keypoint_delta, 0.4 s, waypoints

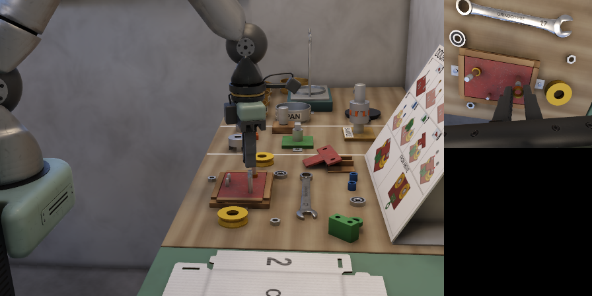R 38 371 1014, 0 100 0, 12 0 -99, 16. Camera 459, -1 32 95, 100 4 0

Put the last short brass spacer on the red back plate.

R500541499503500486500500517
